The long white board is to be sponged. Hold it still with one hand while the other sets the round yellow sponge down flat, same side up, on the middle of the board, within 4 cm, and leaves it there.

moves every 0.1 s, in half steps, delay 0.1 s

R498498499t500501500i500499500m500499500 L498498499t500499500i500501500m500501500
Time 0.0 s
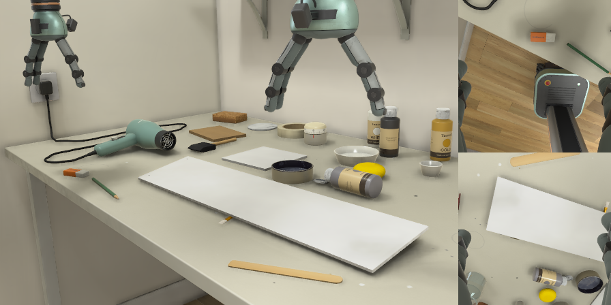C515 R535530425500600500412500547126t500425646i512574647m488574647e504473352 L405530535500600500588500453126t500575645i512426647m488426647e368484466

R500500510501500498500t500509500i500491500m500491500 L504500498500500497500t500491500i500509500m500509500
R506506526505502496500t500512500i500488500m500488500 L512504497499500494500t500488500i500512500m500512500
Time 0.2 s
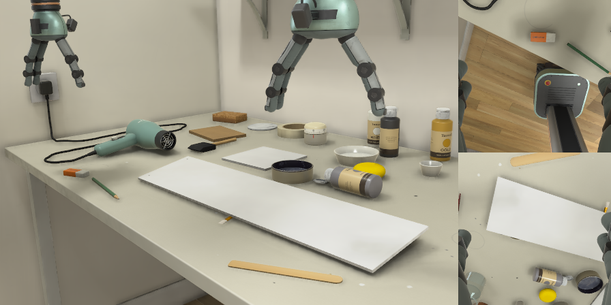C515 R536530426500600500412500547126t500428646i512571647m488571647e503473353 L406530535500600500588500453126t500573646i512429647m488429647e368484466

R516514550509504494500t500511500i500489500m500489500 L527512497497500488500t500489500i500511500m500511500
R525520575516504492500t500508499i500490499m500490499 L543520499496502482500t500492500i500511500m500511500
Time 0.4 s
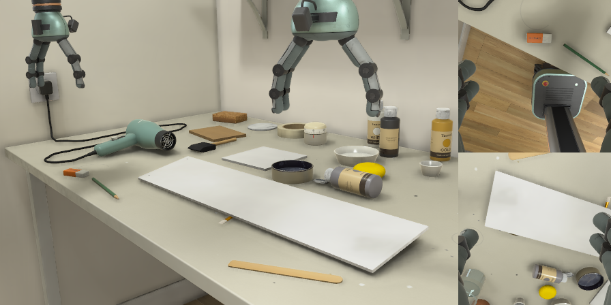C515 R537531431502600503413500549108t500436646i512562647m488562647e502476357 L408531535504600499588496453110t500564646i512437647m488437647e368484466

R530526593518506488500t500507500i500496500m500496500 L554524497495502477500t500493500i500511500m500511500
R532528599518506488500t500506500i500496500m500496500 L562526495494502474500t500494500i500511500m500511500
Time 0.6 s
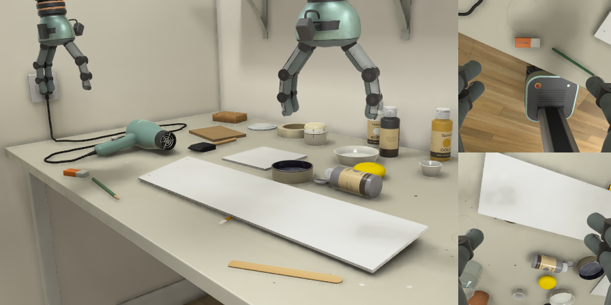C515 R541534440506599509414500550099t500441646i512557647m488557647e499480365 L414534535512599497587488452099t500560646i512444647m488444647e369483467

R532528599518506488500t500500501i500499500m500499500 L563528494494502471500t500494500i500511500m500511500
R532526596519506487500t500504501i500491500m500491500 L563528494494502471500t500494500i500511500m500511500
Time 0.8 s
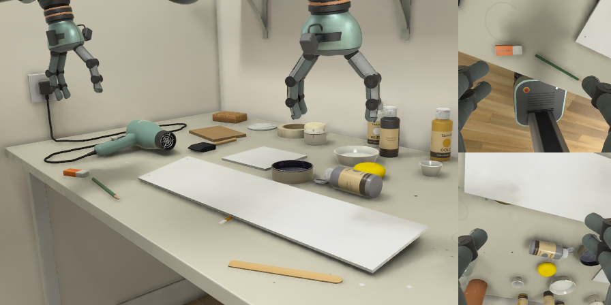C515 R545537451509598515415500552097t500443646i512557647m488557647e496482375 L422537534521598494585479452089t500556646i512450647m488450647e371482468

R532526596519506487500t500500499i500497500m500497500 L565528492494500471500t500493500i500511500m500511500
R530526595519506487500t500503499 L566526493495500472500t500492500i500511500m500511500
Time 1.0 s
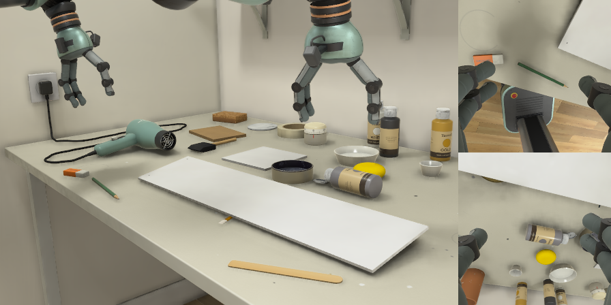C515 R548541462514597522416500554091t500444646i512552647m488552647e494483383 L429540534531595492582469452079t500552646i512457647m488457647e372481469

R533526595519506487500t500510500i500493500m500493500 L565528492494502474500t500491500i500512500m500512500
R535528596521506488500t500520500i500484500m500484500 L565528495493502473500t500491500i500512500m500512500
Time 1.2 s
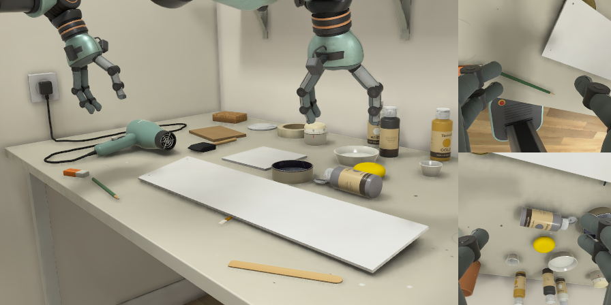C515 R552544472518594527417500556088t500446646i512552647m488552647e493482392 L436543533540591489579460453068t500547646i512463647m488463647e374480470

R535526592520506490500t500502500i500498500m500498500 L560528496494502474500t500491500i500512500m500512500
R531526584519504491500t500493500i500507500m500507500 L552522496495500477500t500491500i500513500m500513500
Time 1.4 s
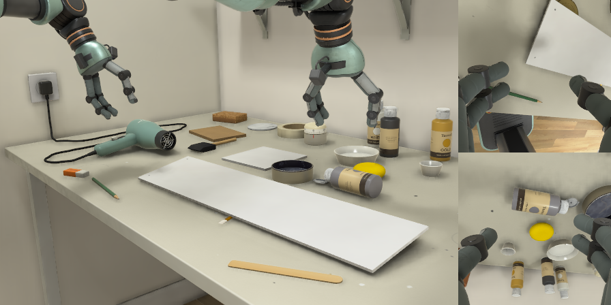C515 R556547482522592533418499557068t500457646i512543647m488543647e494479401 L443546533548587487574452453055t500542646i512470647m488470647e376477473

R529522573517504493500t500488499 L543518494497500480500t500489500i500513500m500513500
R520514551515502493500 L532512496499500484500t500488500i500506500m500506500
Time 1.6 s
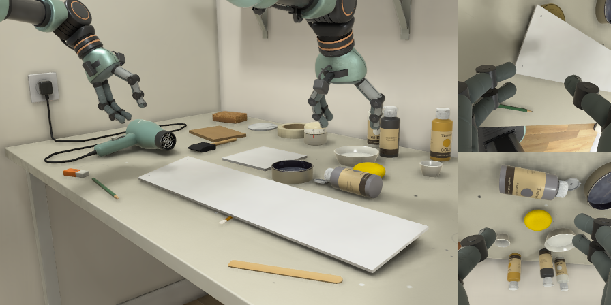C515 R559550490524589538418497558086t500448646i512551647m488551647e495474409 L448548532554583485570446454042t500536646i512478647m488478647e378475475

R510504524 L521508495498502489500t500487499i500506499m500506499
Lt500487499
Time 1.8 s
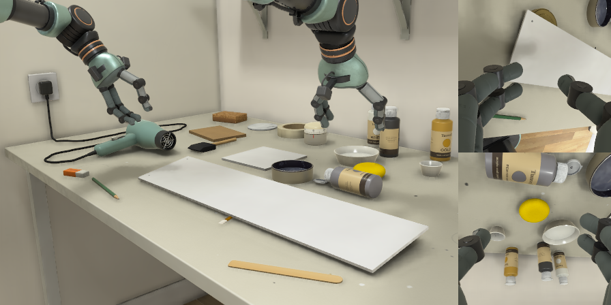C515 R560551494526587541419497558090t500445645i512553647m488553647e496471413 L451550532557580484568442454031t500529646i512481647m488481647e379472478

Lt500498499
Lt500491497i500509498m500509498
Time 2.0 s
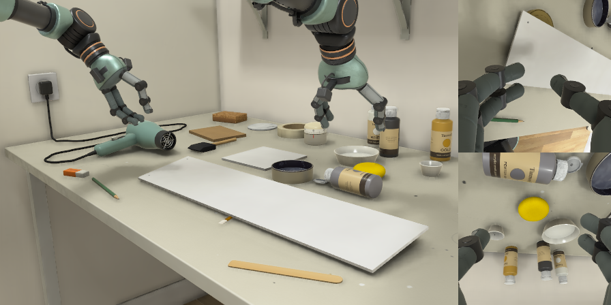C515 R560550494526587541419497558091t500445645i512553647m488553647e496471413 L451549532558580484567442454023t500523645i512483646m488483646e379472478

Lt500495500i500501500m500501500
Lt500497501
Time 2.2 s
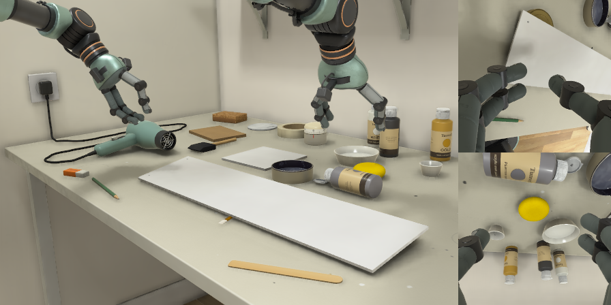C515 R560550494526587541419497558091t500445645i512553647m488553647e496471413 L451549532558580484567442454018t500521644i512486646m488486646e379472478

Lt500498501
R497494498 L497496498t500495498i500504499m500504499
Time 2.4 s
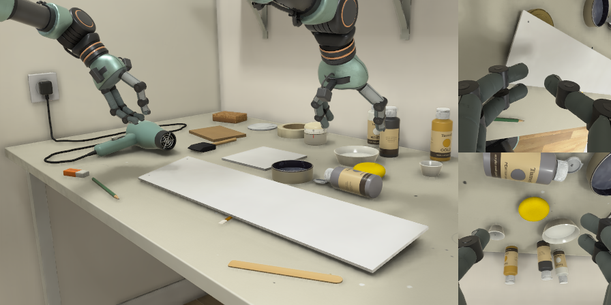C515 R560550494526587541419497558091t500445645i512553647m488553647e496471413 L451550532558580484567442454017t500519645i512485646m488485646e379472478

R496492495 L496494495t500499500i500499500m500499500
Lt500494498i500505499m500505499
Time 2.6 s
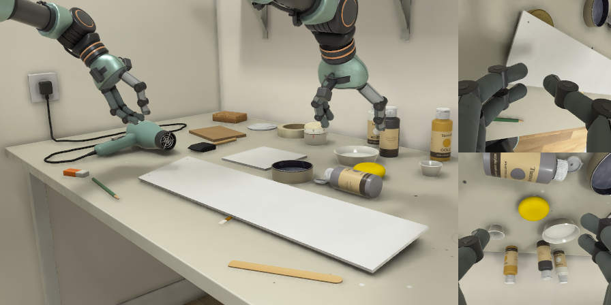C515 R560550494526587541419497558091t500445645i512553647m488553647e496471413 L451549532558580484567442454013t500516644i512486646m488486646e379472478

Lt500503501i500498501m500498501
Lt500501501i500498501m500498501
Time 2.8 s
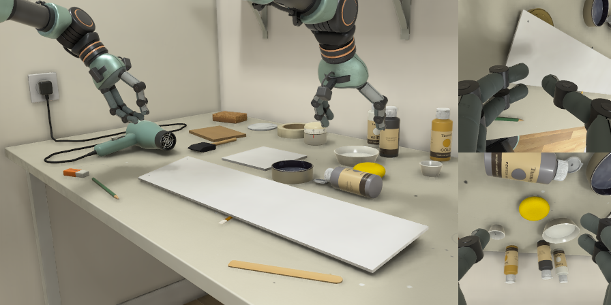C515 R560550493526587541419497558091t500445645i512553647m488553647e496472412 L451549532558580484567442454011t500515644i512487646m488487646e379473477

hold
R498498499500498500500 L505498496503500500500
